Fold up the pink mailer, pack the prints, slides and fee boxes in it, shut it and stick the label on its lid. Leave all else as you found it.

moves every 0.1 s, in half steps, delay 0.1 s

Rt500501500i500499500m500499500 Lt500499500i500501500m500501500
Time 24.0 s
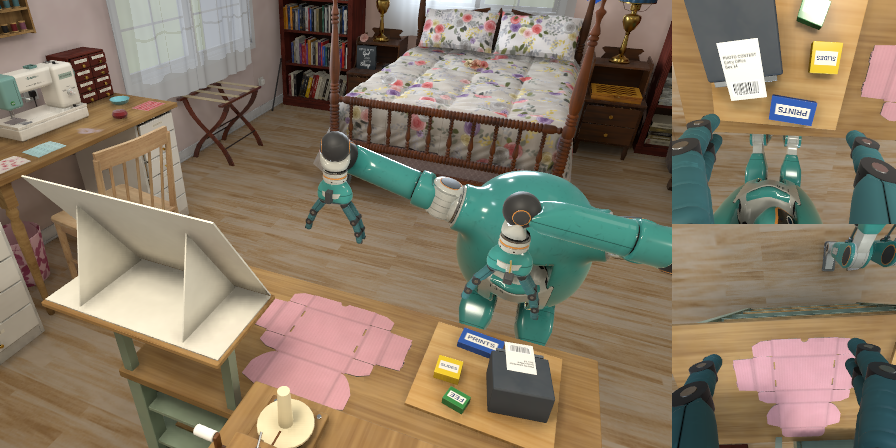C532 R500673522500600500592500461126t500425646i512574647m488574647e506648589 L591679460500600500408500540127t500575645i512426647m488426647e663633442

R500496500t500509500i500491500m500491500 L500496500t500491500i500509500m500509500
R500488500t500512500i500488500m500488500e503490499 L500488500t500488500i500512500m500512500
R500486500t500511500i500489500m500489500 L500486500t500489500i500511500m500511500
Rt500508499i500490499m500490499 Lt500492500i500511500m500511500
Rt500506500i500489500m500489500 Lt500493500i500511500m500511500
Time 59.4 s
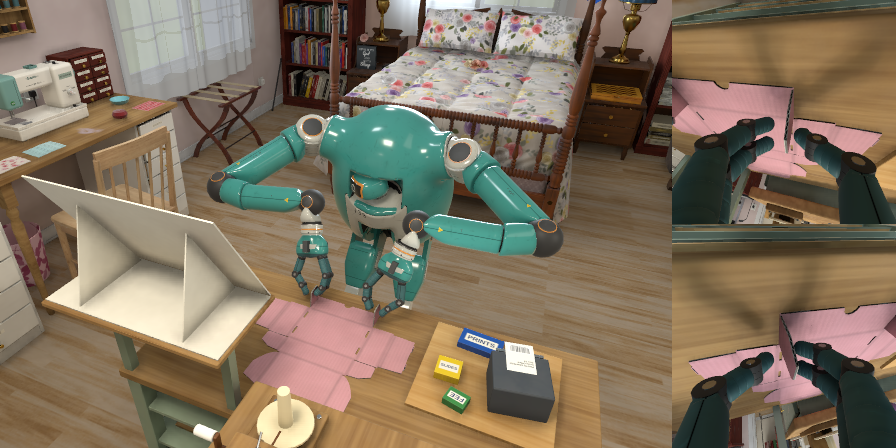C532 R484712510499585447593481468020t500481646i512518647m488518647e418667573 L526710491460585466584519449020t500519646i512482647m488482647e624661497

R500502500
hold
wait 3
L500504500
hold
hold
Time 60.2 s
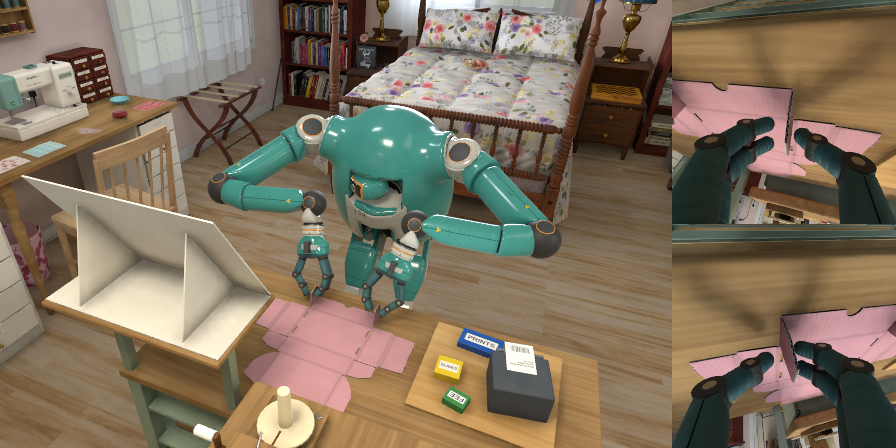C532 R484712510498585447593482467020t500481646i512518647m488518647e418668573 L526710491460585465584518449020t500519646i512482647m488482647e623662497

hold
Rt500506500i500495500m500495500 Lt500494500i500505500m500505500
hold
Rt500506500i500495500m500495500 Lt500494500i500505500m500505500
Rt500506500i500495500m500495500 Lt500494500i500505500m500506500
Rt500506500i500495500m500495500 Lt500494500i500505500m500505500
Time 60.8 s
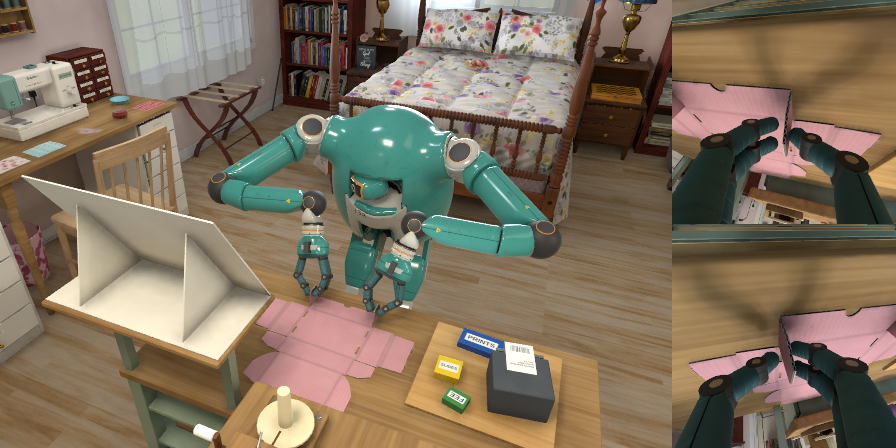C532 R484712510498585447593482467008t500488646i512513647m488513647e418668573 L526710491460585465584518449008t500512646i512487647m488488647e623662497

Rt500506500i500495500m500495500 Lt500494500i500505500m500506500
Rt500505500i500495500m500495500 Lt500495500i500506500m500506500
Rt500500499i500495500m500499500 Lt500498499i500501499m500501499
Rt500505497i500497498m500496498 Lt500491495i500507497m500507497
Rt500514493i500491495m500490495 Lt500482490i500512493m500513493
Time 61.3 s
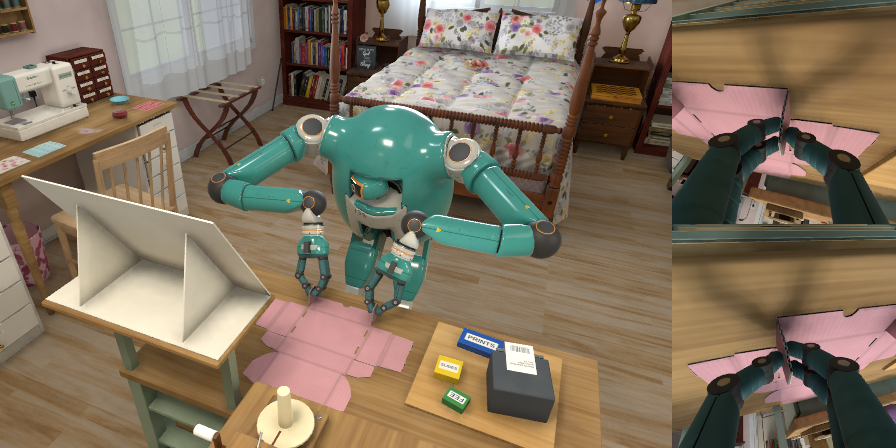C532 R484712510498585447593482467001t500491646i512508647m488510647e418668573 L526710491460585465584518449000t500509646i512491647m488492647e623662497

Rt500522489i500486493m500485493 Lt500477486i500517491m500517491
Rt500523487i500484492m500483492 Lt500479488i500517492
R500500500503500499500 L500500500503500499500
R497498501506500497500t500521488 L499498502506500497500
R495496502514500494500 L496496503514498494500
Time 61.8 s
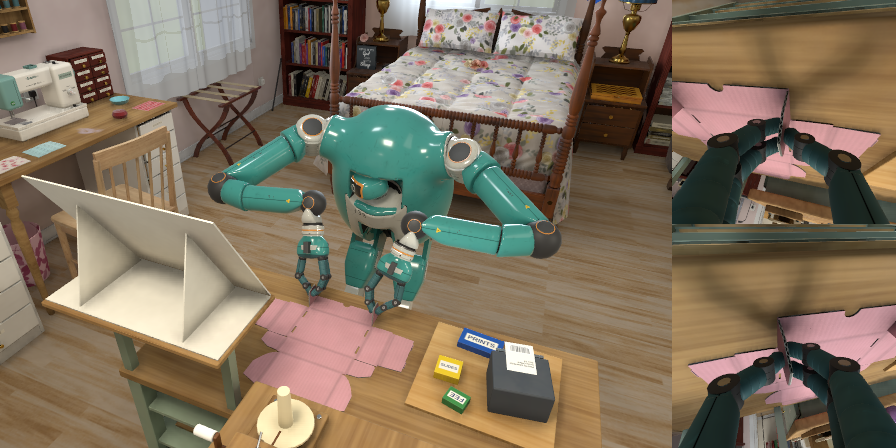C532 R484712510498586449593482467000t500494645i512508646m488508646e418668573 L526711491461585466584518449000t500507645i512492646m488493646e623662497

R492494502524498490500 L493496505524498490500
R491492504527498487500 L490496506530500487500
R491492504531498485500 L489496508533500486500
R490494506534498484500 L491496509533498486500
R488496505533498486500 L490498510533498486500
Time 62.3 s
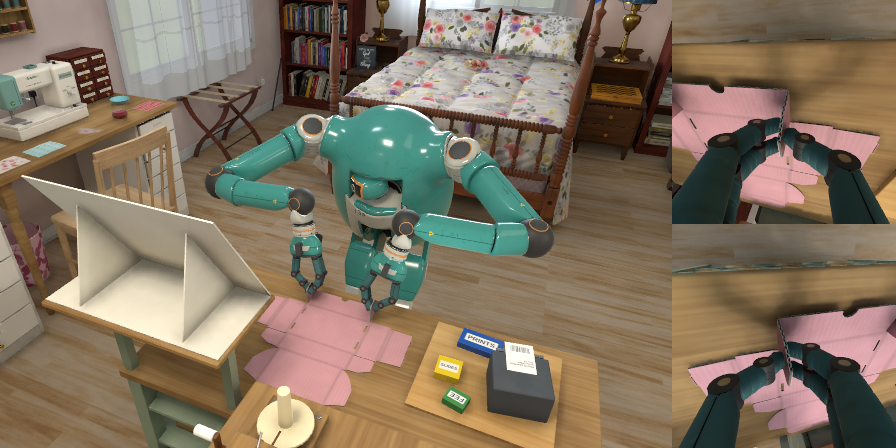C532 R482711512510596474591480463000t500494645i512508646m488508646e417662572 L524709494472596490587521455000t500507645i512492646m488493646e615659493

R488498505533500486500 L489500508533498486500
R490500506534500484500 L489502508533500486500
R491500504533498486500 L489502508533500486500
R489502503533498486500 L489504508535498485500
R488504505533498486500 L489506508535498485500
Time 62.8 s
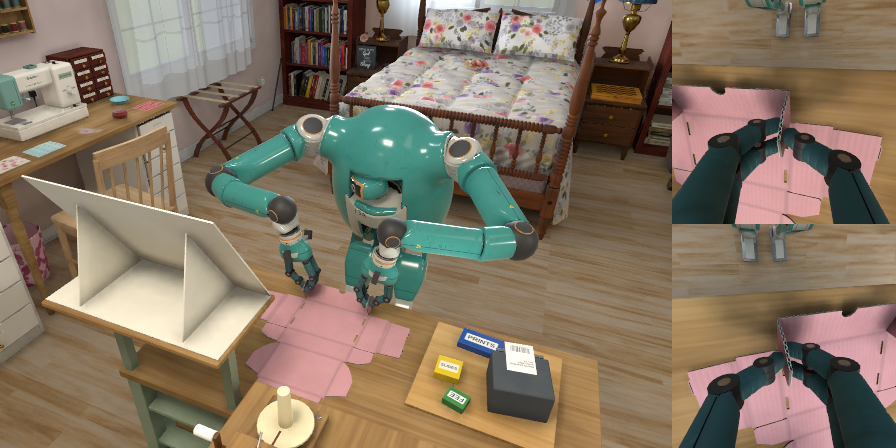C532 R479711514524597503588480458000t500494645i512508646m488508646e418662570 L522709496486597520590521463000t500507645i512492646m488493646e605660491

R490506506534498487500 L489508508533498486500
R491508504532498487500e515502481 L490510506529498488500
R490512502526500489500 L491512504525498491500e467506498
R491516495518500492500 L492516498518500492500
R491522491511500497500 L494520490510500494500
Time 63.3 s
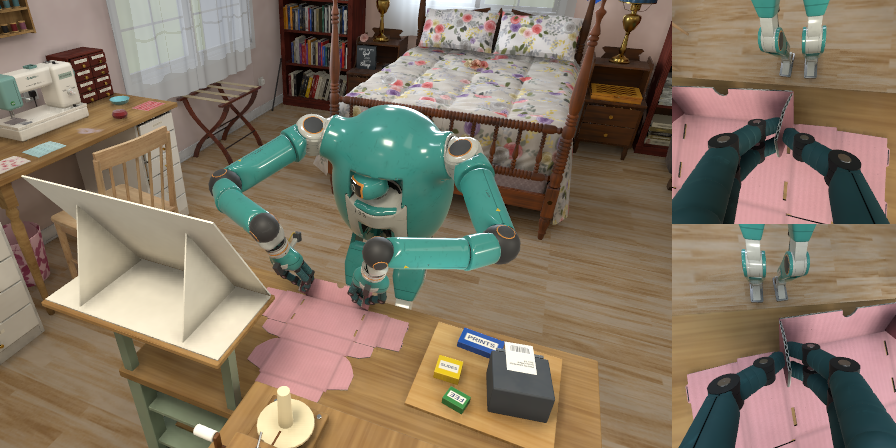C532 R477711515534590525586480454000t500494645i512508646m488508646e421662566 L520710498495591542593520468000t500506644i512492646m488491646e596661490

R492528489 L494526486
R493532487 L494530486t500482490i500517491m500519491
R492538489 L496534486
R493542492 L498538487t500484492m500522489
R496540495 L500534491
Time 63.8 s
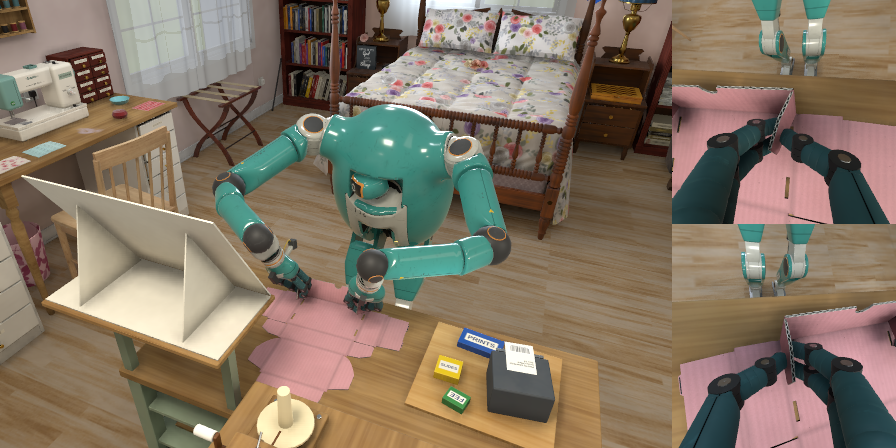C532 R475714511536589528586480453000t500497643i512510646m488510647e424663563 L517713494496589545593520469000t500503642i512492646m488488648e591662490

R497534501 L502528496t500487494m500525487
R498520499 L499516497
Rt500516492m500479490
hold
hold
R499516502t500508496i500490496m500489495 L503512499t500493497i500509496m500513494
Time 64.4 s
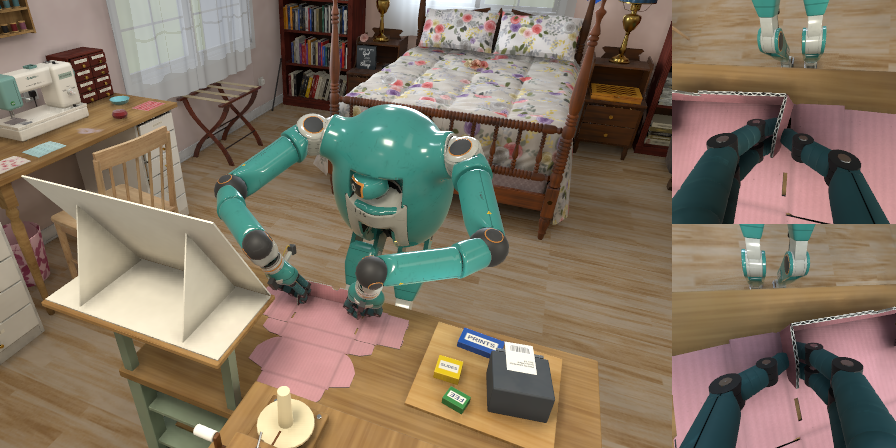C532 R475717511536589529586480453000t500498642i512511647m488511648e425665563 L517716494497589546593520469000t500504643i512492646m488489648e590664491

R499514502501498503500t500500499i500499500m500499500 L505510503498496499500t500499500i500501500m500500501
R501512503501494503500t500498500i500501500m500501500 L511506506498494499500t500502500i500499500m500499500
R502508505498494504500t500497500i500502500m500502500 L512504511498492499500t500503500i500498500m500497500
R502502505498494504500t500497500i500503499m500504500 L512500511t500504500i500497499m500497499
R502498505t500490501i500507499m500508499 L511494508497496501500t500510501i500493500m500493499
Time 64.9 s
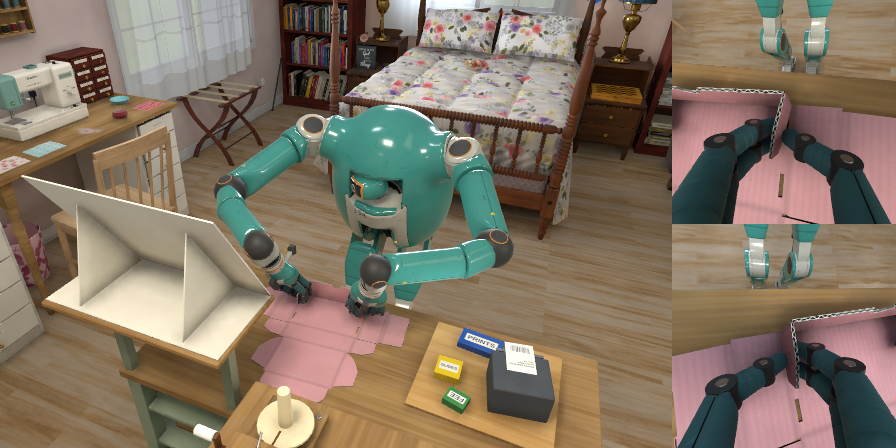C532 R475717511534589530588481457002t500495642i512514647m488513648e425665562 L519716496495589545594519473003t500507643i512489646m488486648e594664491

R500492500499498502500t500488502 L504488500t500512502i500492500m500495499
R497486494496498503500t500490502i500503500m500504499 L499486493495498502500t500509502i500495501m500497499
R492482480491500504500t500494502m500501500 L492484480490498502500
R487482468486500504500m500499500 L487480468486500504500
R478480461481502501500t500498501 L481478460482502504500
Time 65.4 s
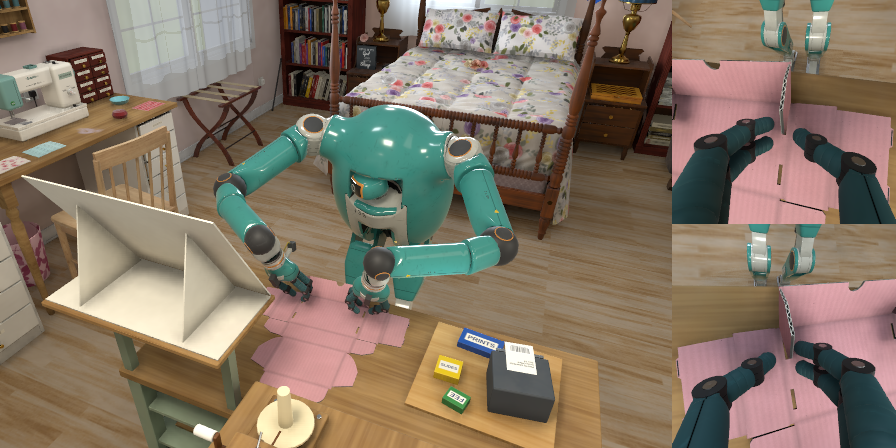C532 R474714508532591526589481459019t500482645i512518646m488519647e425663562 L519712493493591540594519473020t500518645i512482647m488481647e596662490

R469480456475504500500 L474478455478502504500t500501500
R456482456468504496500 L467478451473502504500m500501500
R443486458465502493500 L463482451470500505500
R435490461467502489500 L460490451471500503500
R436494463471504491500 L461494454473500504500
